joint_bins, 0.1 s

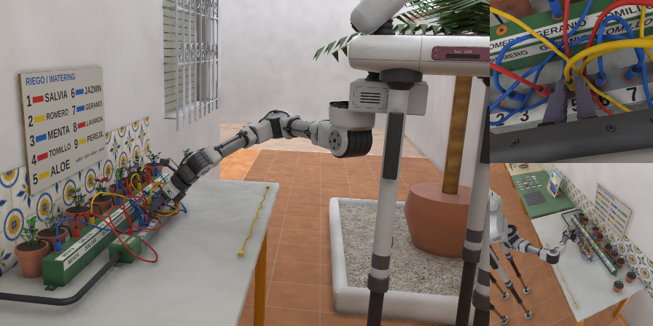R joints 45 90 -106 110 40 -56 76, 850 98 71, 69 11 -71, 16 -99 1, 12. Torso joints 653. Base. Camera 89 1435 592, 31 -92 -23, -95 -32 2

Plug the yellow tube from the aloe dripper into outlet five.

128 128 128 128 128 128 128 0 128 128 128 128
